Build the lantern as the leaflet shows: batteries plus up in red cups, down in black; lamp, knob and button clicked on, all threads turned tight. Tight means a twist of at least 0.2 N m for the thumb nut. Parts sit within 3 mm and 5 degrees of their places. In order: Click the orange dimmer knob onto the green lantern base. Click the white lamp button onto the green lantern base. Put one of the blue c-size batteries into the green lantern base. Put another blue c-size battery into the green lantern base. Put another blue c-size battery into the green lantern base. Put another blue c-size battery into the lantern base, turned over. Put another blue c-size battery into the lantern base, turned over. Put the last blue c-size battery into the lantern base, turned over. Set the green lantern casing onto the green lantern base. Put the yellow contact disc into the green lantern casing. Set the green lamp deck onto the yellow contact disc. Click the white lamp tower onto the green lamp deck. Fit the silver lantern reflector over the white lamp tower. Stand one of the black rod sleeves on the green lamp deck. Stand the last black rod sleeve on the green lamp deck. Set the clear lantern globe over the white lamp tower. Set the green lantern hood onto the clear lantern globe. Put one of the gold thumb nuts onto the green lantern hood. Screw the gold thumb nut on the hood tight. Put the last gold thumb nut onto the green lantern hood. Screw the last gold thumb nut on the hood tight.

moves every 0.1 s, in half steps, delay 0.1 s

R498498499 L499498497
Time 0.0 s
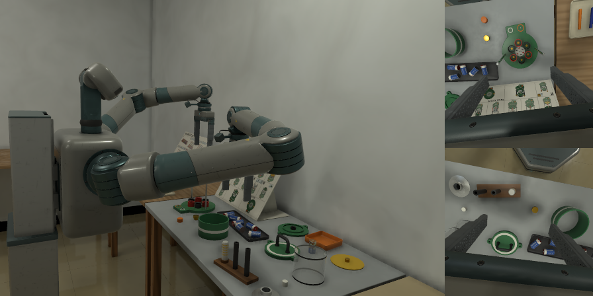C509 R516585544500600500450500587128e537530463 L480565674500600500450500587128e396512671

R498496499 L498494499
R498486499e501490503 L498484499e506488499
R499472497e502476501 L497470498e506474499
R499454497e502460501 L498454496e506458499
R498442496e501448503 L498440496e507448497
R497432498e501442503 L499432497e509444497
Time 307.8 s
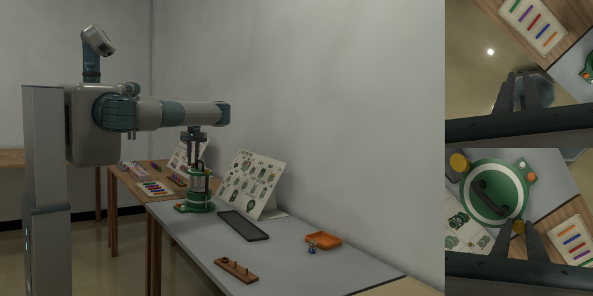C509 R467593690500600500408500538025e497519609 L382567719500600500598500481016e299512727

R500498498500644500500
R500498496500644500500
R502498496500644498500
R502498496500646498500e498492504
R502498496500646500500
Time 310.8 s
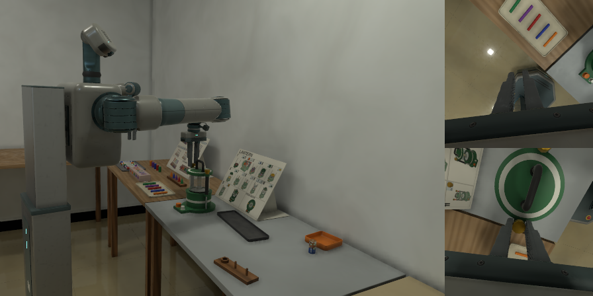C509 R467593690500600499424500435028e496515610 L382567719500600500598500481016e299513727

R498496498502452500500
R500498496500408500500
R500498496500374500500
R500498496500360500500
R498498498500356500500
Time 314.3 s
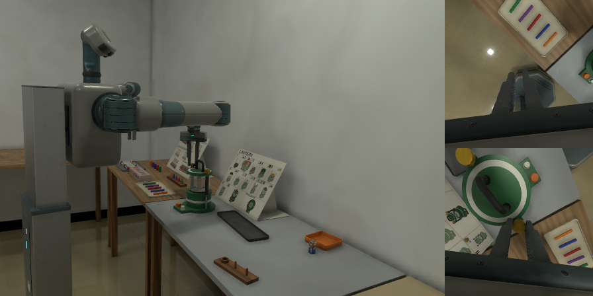C509 R467593690500600500404500529025e497519610 L382567719500600500598500481016e299513728

R500498496500644500500
R500498496500644500500
R500498496500644500500
R500498496500644500500
R500498496500644500500
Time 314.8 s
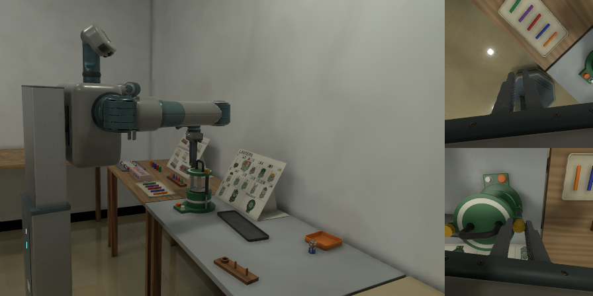C509 R467593690500600500475500597025e496519610 L382567719500600500598500481016e299513728

R498498496500646500500
R498498496500646500500
R498498496500646500500
R498498496500644500500
R498498496500644500500e498496504
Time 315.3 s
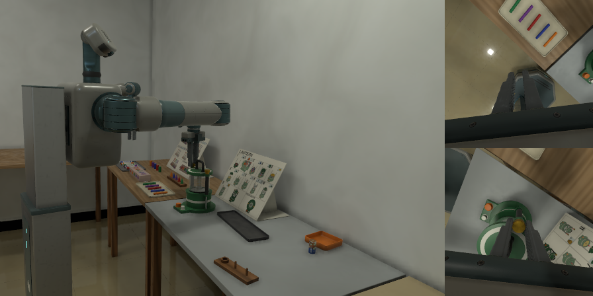C509 R467593690500600500571500571025e496519610 L382567719500600500598500481016e299513728

R498498496500644500500
R498498496500646500500
R498498496500646500500
R498498496500646500500
R498498496500644500500
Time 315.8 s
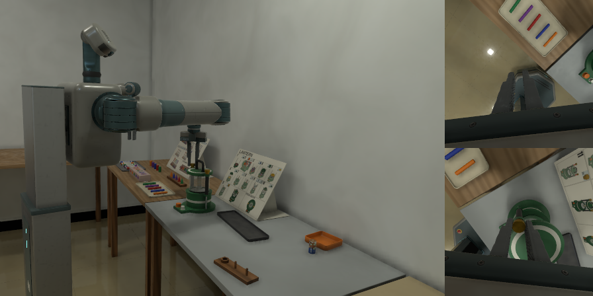C509 R467593690500600500597500476025e496518610 L382567719500600500598500481016e299513728

R498498496500644500500
R498498496500644500500
R498498496500646500500
R498498496500646500500
R498498496500646500500
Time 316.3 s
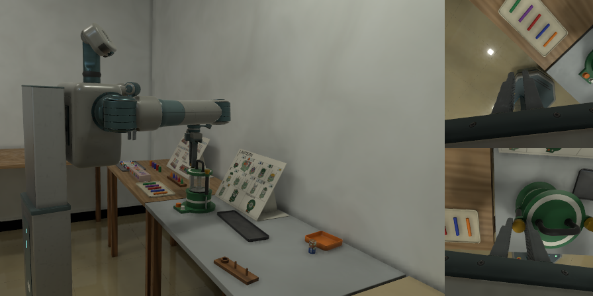C509 R467593690500600500529500404025e496517610 L382567719500600500598500481016e299513727

R498498496500646500500
R498498496500646500500
R500498496500638500500e496490504
R500498496500600500500
hold
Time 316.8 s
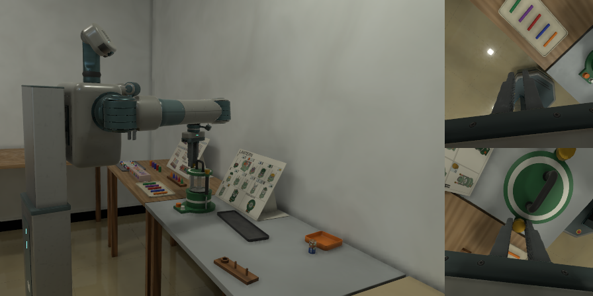C509 R467593690500600500435500424026e496516610 L382567719500600500598500481016e299513727

hold
hold
R498498496500504500500
hold
hold
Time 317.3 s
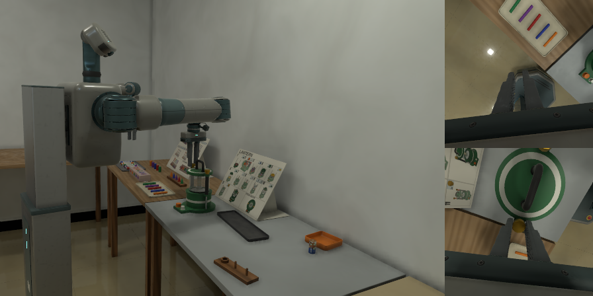C509 R467593690500600500424500435025e496515610 L382567719500600500598500481016e299512727

hold
R498498496500500500513
hold
hold
hold
R500486496
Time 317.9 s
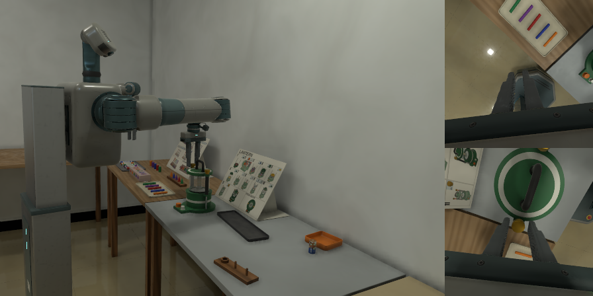C509 R467593690500600500424500435038e496515610 L382567719500600500598500481016e299512727

R500462496
R505438486
R510422468500494500500
R519420441500490500500
R527426411500484500500
